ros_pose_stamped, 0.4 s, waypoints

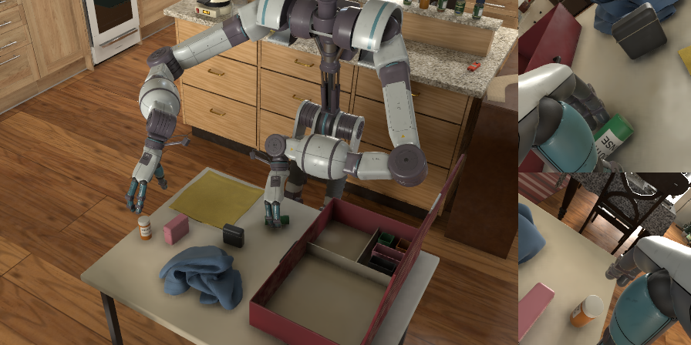R 749 -269 150, 0 0 -100, 100 0 0, 119, tips 21 -14 152, 30 130 154, 6 130 155. L 494 71 31, -4 11 -99, -91 -41 0, 56, tips 21 -19 153, 30 -96 155, 6 -96 154. Base. Camera 1819 787 1360, -69 -41 -60, -52 86 1
right_pose: {position: {x: 0.7486, y: -0.2688, z: 0.1495}, orientation: {x: -0.707, y: -0.707, z: 0.000, w: 0.000}}
right_gripper: {position: 0.1190}
right_thumb: {thumb_x: 0.0213, thumb_y: -0.0136, thumb_z: 0.1519}
right_index: {index_x: 0.0300, index_y: 0.1296, index_z: 0.1536}
right_middle: {middle_x: 0.0057, middle_y: 0.1303, middle_z: 0.1545}
left_pose: {position: {x: 0.4944, y: 0.0709, z: 0.0309}, orientation: {x: -0.837, y: 0.544, z: 0.049, w: 0.034}}
left_gripper: {position: 0.0565}
left_thumb: {thumb_x: 0.0209, thumb_y: -0.0193, thumb_z: 0.1532}
left_index: {index_x: 0.0297, index_y: -0.0960, index_z: 0.1546}
left_middle: {middle_x: 0.0060, middle_y: -0.0964, middle_z: 0.1542}
base: {forward: 0.0000, left: 0.0000, turn_left: 0.000}

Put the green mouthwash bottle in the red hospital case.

right_pose: {position: {x: 0.7488, y: -0.2689, z: 0.1495}, orientation: {x: -0.707, y: -0.707, z: 0.000, w: 0.000}}
left_pose: {position: {x: 0.4905, y: 0.0813, z: 0.0323}, orientation: {x: -0.852, y: 0.493, z: -0.152, w: -0.088}}
left_thumb: {thumb_x: 0.0209, thumb_y: -0.0189, thumb_z: 0.1532}
left_index: {index_x: 0.0296, index_y: -0.0967, index_z: 0.1546}
base: {forward: 0.0000, left: 0.0001, turn_left: 0.000}
